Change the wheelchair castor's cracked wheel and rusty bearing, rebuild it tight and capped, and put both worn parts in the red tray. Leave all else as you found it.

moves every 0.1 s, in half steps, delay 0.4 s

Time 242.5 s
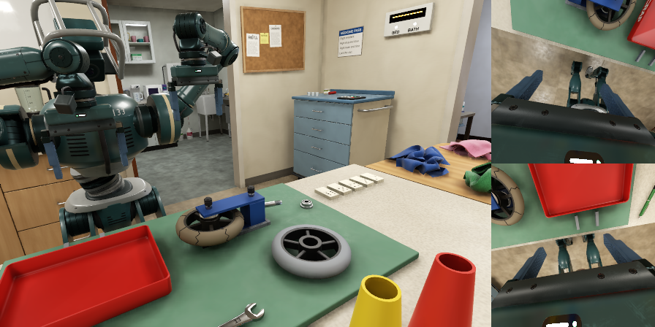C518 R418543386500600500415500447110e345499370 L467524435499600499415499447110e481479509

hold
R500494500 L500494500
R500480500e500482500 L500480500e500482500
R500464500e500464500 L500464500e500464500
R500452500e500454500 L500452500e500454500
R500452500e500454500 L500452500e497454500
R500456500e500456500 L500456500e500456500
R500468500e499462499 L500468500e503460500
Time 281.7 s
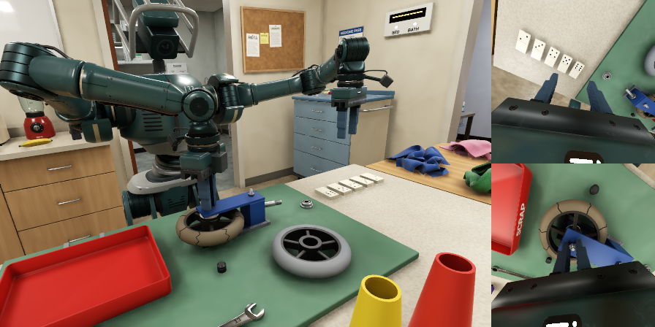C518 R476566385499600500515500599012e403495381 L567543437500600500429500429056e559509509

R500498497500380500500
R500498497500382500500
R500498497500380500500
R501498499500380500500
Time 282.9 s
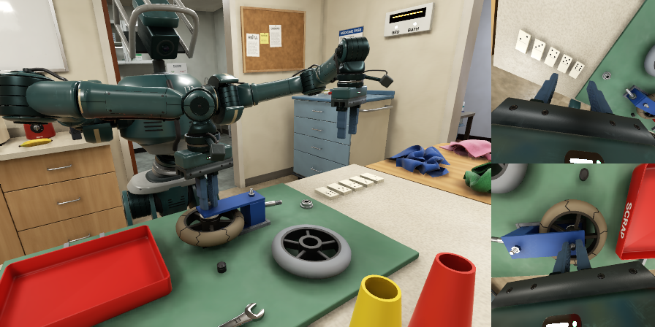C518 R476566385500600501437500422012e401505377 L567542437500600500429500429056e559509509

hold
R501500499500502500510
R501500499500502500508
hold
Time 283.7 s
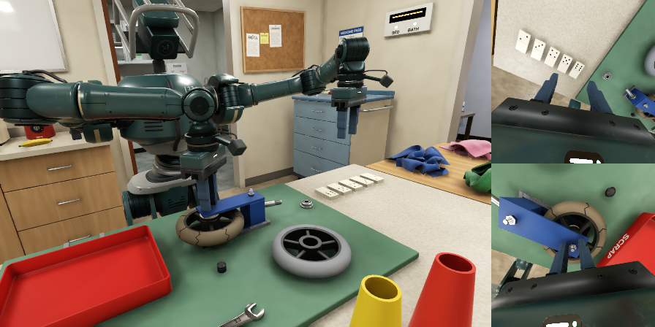C518 R476566385500600500465500406020e401506377 L567543437500600500429500429056e559509509

R499500501499614501500
R499500501499620501500e501482504
R500500500500620500500
R500500500500620500500
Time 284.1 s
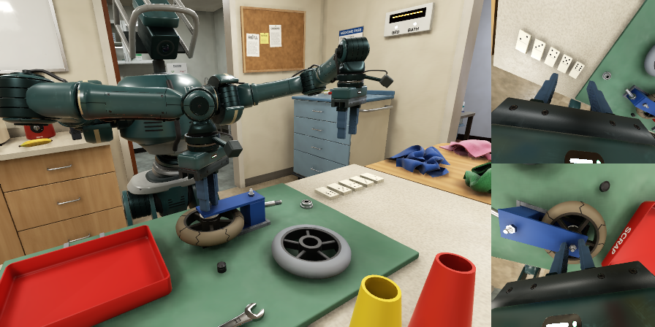C518 R476566385500600500436500423020e401505377 L567543437500600500429500429056e559509509

R500500500500620500500
R501500501500620500500e503480506
R501500501500618500500
R500500500500618500500
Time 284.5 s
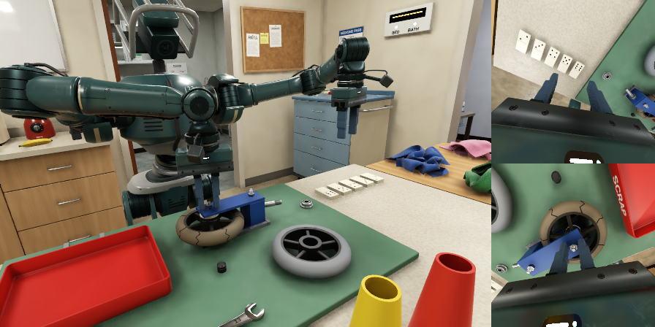C518 R476566385500600500400500499020e401502378 L567542437500600500429500429056e559509509

R500500500500620500500
R499500499499620501500e503478509
R500500500499620501500
R500500500500618500500
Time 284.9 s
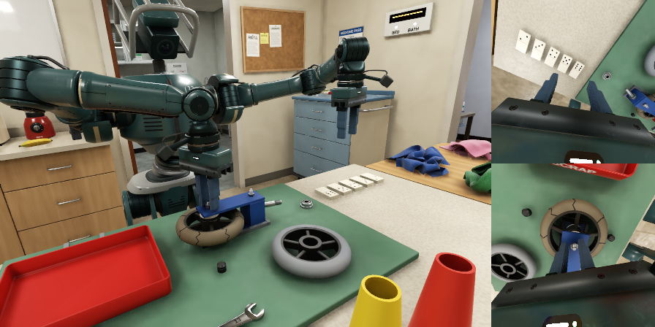C518 R476566385500600500435500576020e402499379 L567543437500600500429500429056e559509509

R500500500500618500500
R500500500500618500500e505474511
R500500503499620501500
R499498501499620501500
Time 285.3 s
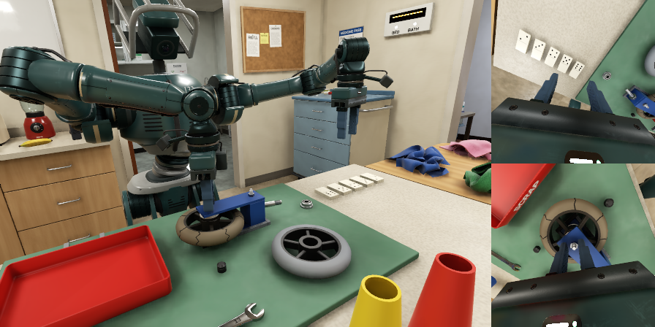C518 R476566385500600500517500599020e403495381 L567543437500600500429500429056e559509509

R500500500500620500500
R500500500500618500500
R500500500500620500500e511472517
R500500500499618501500
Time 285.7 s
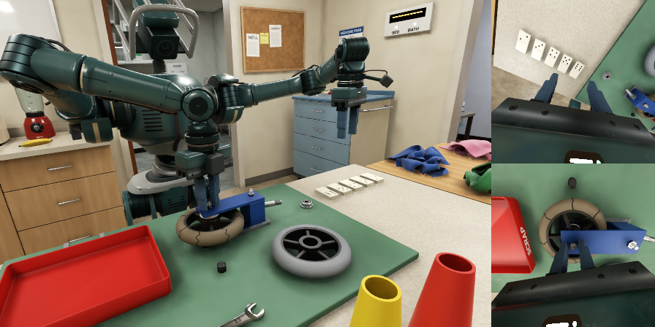C518 R476566385500600500587500550020e404489383 L567542437500600500429500429056e559509509

R500500500499618501500
R500500500500610500487
R499500501500572500500
hold
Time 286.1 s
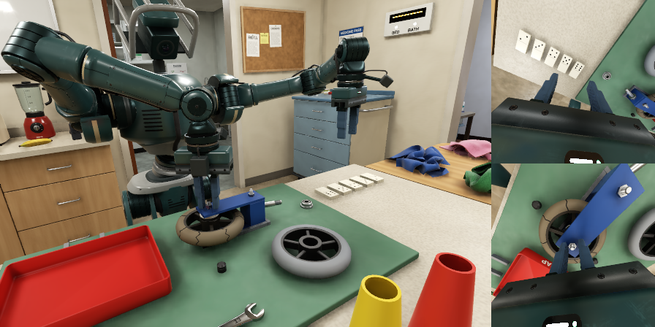C518 R476566385500600500594500466020e406484387 L567542437500600500429500429056e559509509

R503500500500504500500
R503500500500492500500
R503500500501452499500
R501500499501406499500
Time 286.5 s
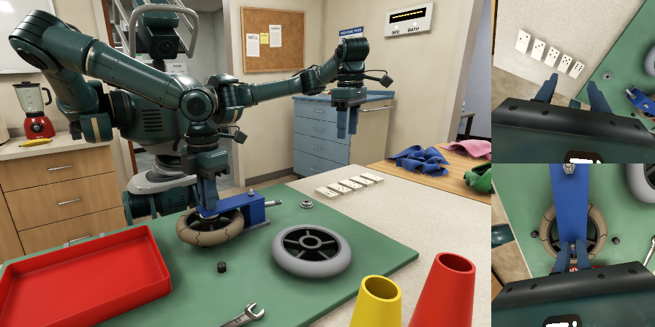C518 R476566385500600500564500423012e407480389 L567542437500600500429500429056e559509509

R501500499501384499500
R501498499501380499500
R501498499501382499500e492522486
R501498499500380497500
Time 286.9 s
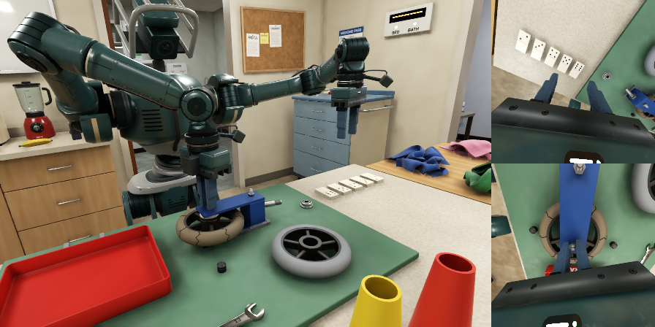C518 R476566385500600500591500458012e406483387 L567542437500600500429500429056e559509509

R501498499500380497500
R501498499501382499500
R501498499500382500500
R501498499499380499500
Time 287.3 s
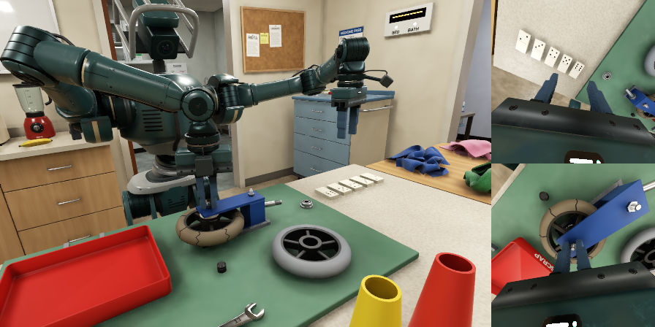C518 R476566385500600500595500532012e404488384 L567542437500600500429500429056e559509509

R501498499500380497500e496516493
R500498497501380499500
R500498497500382500500
R500498497500382500500
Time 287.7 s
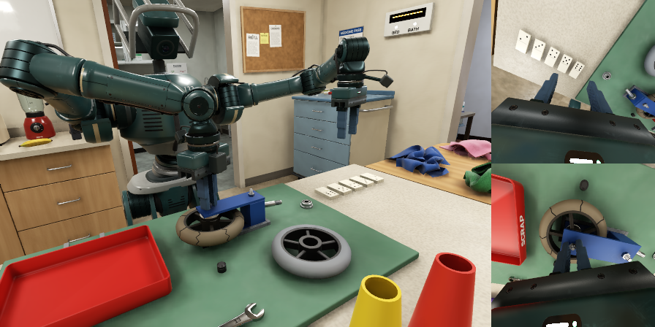C518 R476566385500600500536500593012e403494381 L567542437500600500429500429056e559509509

R500498497500380497500
R500498497501380499500
R500498497500382500500e500510497
R500500497499382499500
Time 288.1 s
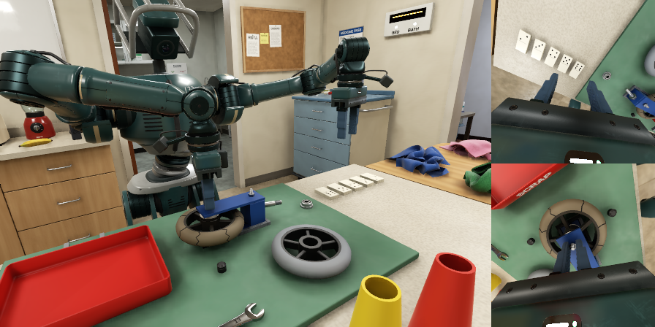C518 R476566385500600500452500588012e402498380 L567542437500600500429500429056e559509509

R500500497499380499500
R500500497499380499500
R500500497500382500500
R500500497500382500500e501508499
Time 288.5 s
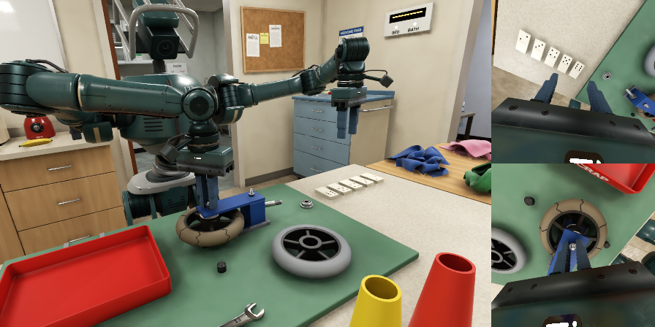C518 R476566385500600501402500520012e401501378 L567542437500600500429500429056e559509509

R500500497500380500500
R501500499499388499500
R501500499497428500500
R501500499497472500500
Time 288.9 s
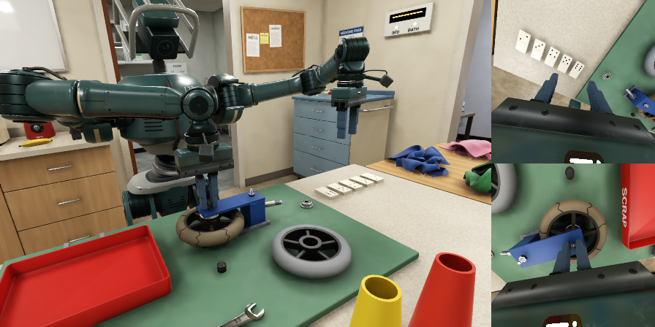C518 R476566385500600501421501438012e401505377 L567542437500600500429500429056e559509509

hold
R501500499500500500500
hold
hold
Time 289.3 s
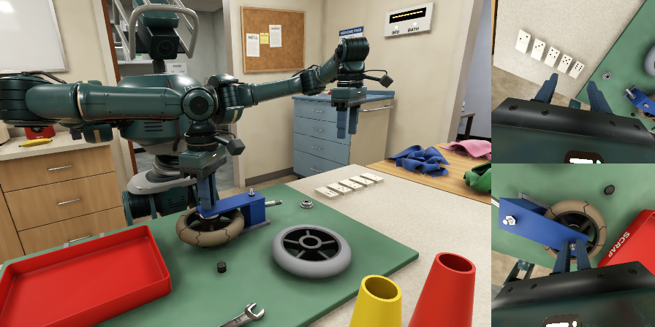C518 R476566385500600500464500407012e401506377 L567542437500600500429500429056e559509509

R501500499499502499510
R501500499499502499508
hold
hold
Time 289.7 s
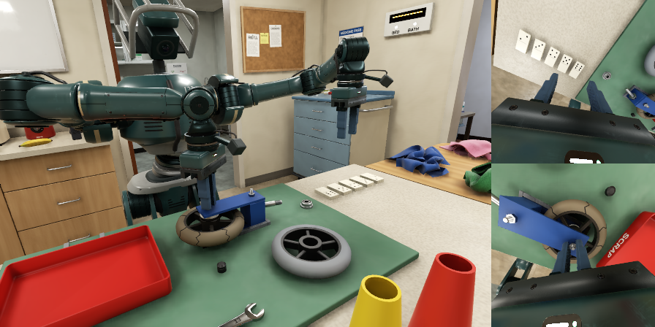C518 R476566385500600500465500406012e401506377 L567542437500600500429500429056e559509509

R500500500500508500500
R500500500500548500500
R500500500500592500500e503486503
R500500503500614500500
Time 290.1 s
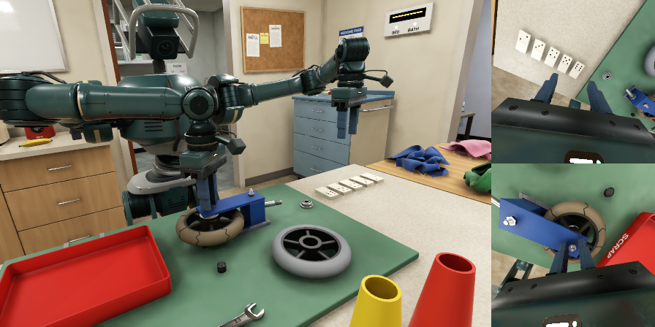C518 R476566385500600500464500407020e401506377 L567542437500600500429500429056e559509509

R499500501500618500500
R500500500501620501500
R500500500500620500500e503480506
R500500500500618500500
